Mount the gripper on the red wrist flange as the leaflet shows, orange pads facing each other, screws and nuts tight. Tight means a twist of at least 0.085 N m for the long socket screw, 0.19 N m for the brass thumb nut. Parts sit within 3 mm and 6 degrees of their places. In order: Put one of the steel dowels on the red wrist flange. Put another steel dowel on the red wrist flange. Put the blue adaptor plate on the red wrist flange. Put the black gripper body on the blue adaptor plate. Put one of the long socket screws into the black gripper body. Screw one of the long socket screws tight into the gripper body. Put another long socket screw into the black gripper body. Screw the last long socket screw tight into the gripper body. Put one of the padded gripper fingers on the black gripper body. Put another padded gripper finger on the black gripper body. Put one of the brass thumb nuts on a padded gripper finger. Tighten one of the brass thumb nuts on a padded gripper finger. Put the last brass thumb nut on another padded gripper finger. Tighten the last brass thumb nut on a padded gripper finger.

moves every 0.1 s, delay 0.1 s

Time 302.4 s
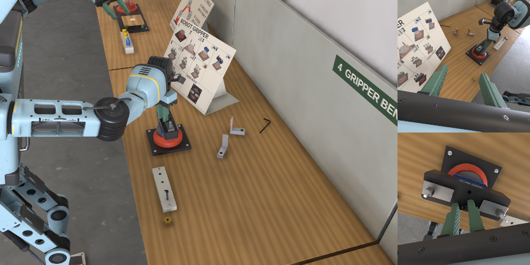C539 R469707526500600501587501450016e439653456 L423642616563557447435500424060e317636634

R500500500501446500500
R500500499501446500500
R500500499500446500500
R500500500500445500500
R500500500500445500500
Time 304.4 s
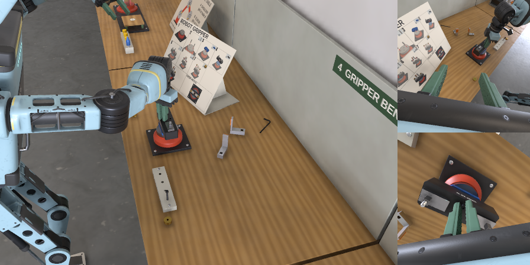C539 R469707526500600501416500554009e441646454 L423642616563557447435500424060e317636634

R500501500500504500500
R500501500500524500500
R500501500500544500500
R501501500500553500500
R501501500500554500500
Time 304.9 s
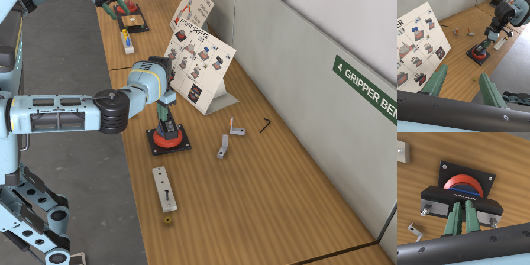C539 R469707526500600501448499585009e441647455 L423642616563557447435500424060e317636634

R501501499500555500500
R501500499500555500500
R501500499500554500500
R500500499500554500500
R500500499500555500500
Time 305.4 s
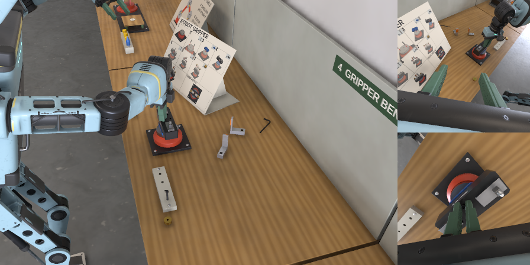C539 R469707526500600501538499593009e441649455 L423642616563557447435500424060e317636634

R500500499500554500500
R500500499500554500500
R500500499500554501500e498508501
R500500499500554501500
R500500499500555500500
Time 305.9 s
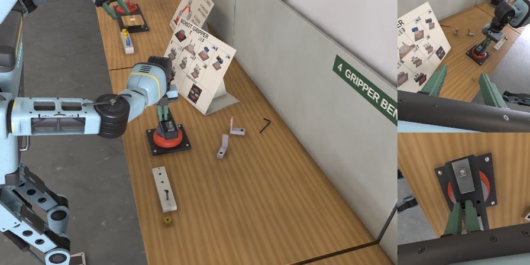C539 R469707526500600501600500504009e440652455 L423642616563557447435500424060e317636634

R500500499499555500500
R500500499499554501500
R500500499500554500500
R500500499500554500500
R500500500500554500500
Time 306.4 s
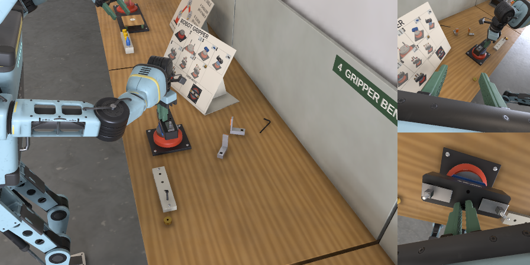C539 R469707526500600501562501421009e439654455 L423642616563557447435500424060e317636634

R500500500499554501500
R500500500500555501500e496509503
R500500500500555500500
R500500500500554500500
R500500500500554500500
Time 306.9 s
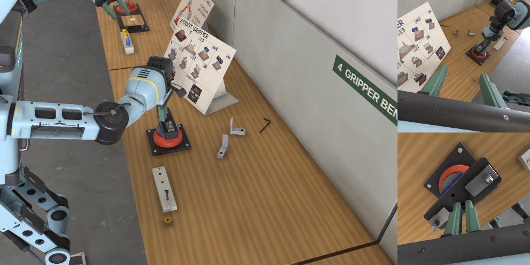C539 R469707526500600501463501407009e437658456 L423642616563557447435500424060e317636634

R500500500500555500500
R500500500500554501500
R500500500500554501500
R500500500500550500500
R500500500500531500500
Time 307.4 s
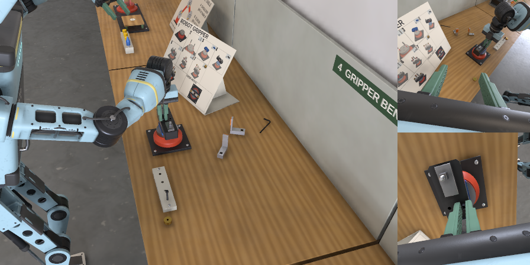C539 R469707526500600501401500485009e435662457 L423642616563557447435500424060e317636634

hold
R500500500500502500500
hold
hold
R500500500500499500510
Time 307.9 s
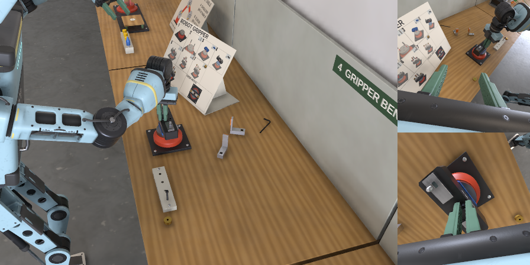C539 R469707526500600501401500513009e435663457 L423642616563557447435500424060e317636634

R500500500500499500507
hold
hold
R500500500500497500500
R500500500500477500500
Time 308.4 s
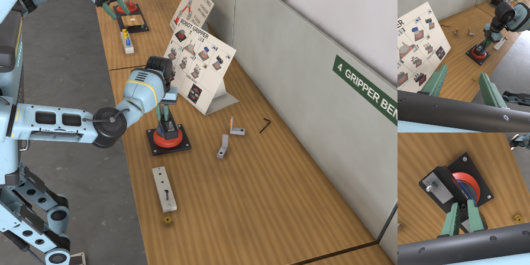C539 R469707526500600501401500512016e435663457 L423642616563557447435500424060e317636634

R500500500500456500500
R500500500500447500500
R500500500500446500500
R500500500500445500500e503495499
R500499500500445500500
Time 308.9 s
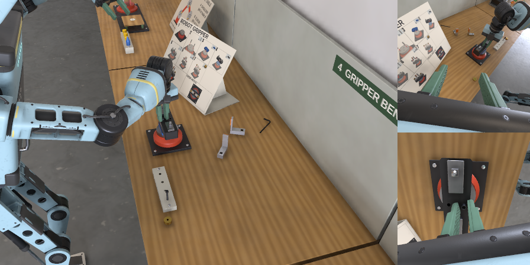C539 R469707526500600501420500441016e437660456 L423642616563557447435500424060e317636634

R500500500500446500500
R501499500501446499500
R500500500501446500500
R500500500500445500500
R500500500500445500500
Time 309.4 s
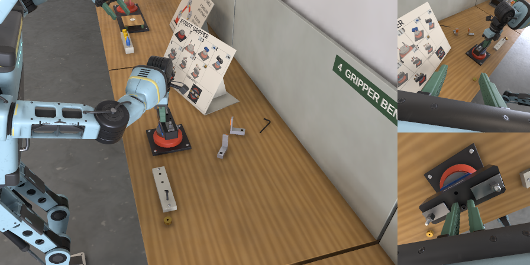C539 R469707526500600501510501401016e438656455 L423642616563557447435500424060e317636634

R500499500500446500500
R500500500500446500500
R500500500500445500500
R500500500501446500500
R500500500501446500500
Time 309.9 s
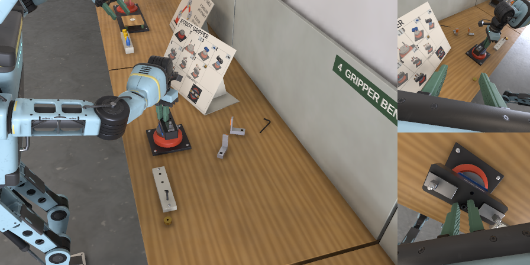C539 R469707526500600500591500459016e439652455 L423642616563557447435500424060e317636634

R500500500500445500500
R500500500500445500500
R500500500500446500500
R500500499500446500500
R500500500500446500500e500499499
